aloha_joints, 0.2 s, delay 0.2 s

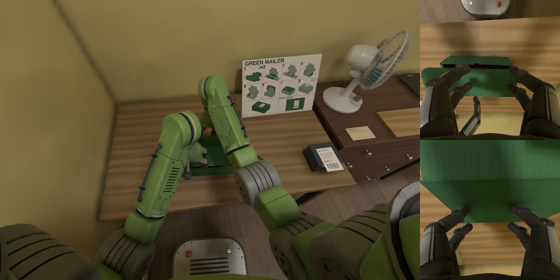R joints -18 10 52 48 125 142 53, 547 -40 169, -2 1 -100, -1 100 1, 70, tips 19 -43 146, 18 43 147, -18 43 147, -18 -43 146. L joints -28 -37 81 78 112 152 53, 401 49 217, 14 1 -99, -1 100 1, 70, tips 18 43 147, 18 -43 147, -18 -43 146, -18 43 147. Torso joints 763. Base. Camera 104 -4 817, 54 -3 -84, -6 -100 0
[-0.487, -0.644, 1.408, 1.355, 1.954, 2.653, 0.920, 0.55, 0.018, 0.043, 0.147, 0.018, -0.043, 0.147, -0.018, -0.043, 0.146, -0.018, 0.043, 0.147, -0.322, 0.172, 0.903, 0.831, 2.187, 2.477, 0.923, 0.56, 0.019, -0.043, 0.146, 0.018, 0.043, 0.147, -0.018, 0.043, 0.147, -0.018, -0.043, 0.146, 0.763, 0.000, 0.000, 0.000]

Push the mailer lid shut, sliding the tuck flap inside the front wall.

[-0.489, -0.648, 1.385, 1.362, 2.000, 2.599, 0.968, 0.55, 0.018, 0.044, 0.147, 0.018, -0.044, 0.147, -0.018, -0.044, 0.146, -0.018, 0.043, 0.147, -0.321, 0.164, 0.908, 0.834, 2.182, 2.478, 0.920, 0.57, 0.019, -0.043, 0.146, 0.018, 0.044, 0.147, -0.018, 0.042, 0.147, -0.018, -0.042, 0.147, 0.763, 0.000, 0.000, 0.000]
